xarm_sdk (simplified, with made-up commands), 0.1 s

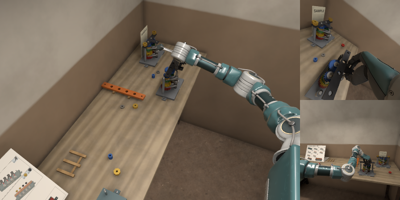R 554 -601 166, 11 -8 -99, 1 -100 8, 18, tips 14 31 124, 24 64 125, 5 64 125, -10 43 56, -22 42 51. Base. Camera 318 313 924, 27 -62 -74, -92 -40 0
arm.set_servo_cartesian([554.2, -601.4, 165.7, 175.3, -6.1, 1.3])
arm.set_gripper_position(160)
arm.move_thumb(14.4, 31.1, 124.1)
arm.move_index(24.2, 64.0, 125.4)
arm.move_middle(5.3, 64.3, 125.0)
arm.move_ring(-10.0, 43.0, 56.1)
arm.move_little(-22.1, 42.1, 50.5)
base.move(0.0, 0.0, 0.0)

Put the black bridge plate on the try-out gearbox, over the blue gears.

arm.set_servo_cartesian([559.3, -599.8, 163.7, 175.5, -5.7, 1.3])
arm.set_gripper_position(30)
arm.move_thumb(18.2, 59.8, 112.3)
arm.move_index(20.9, 48.3, 119.4)
arm.move_middle(5.1, 52.1, 120.5)
arm.move_ring(-10.0, 43.2, 56.1)
arm.move_little(-21.7, 42.2, 50.4)
base.move(0.1, 0.0, 0.0)
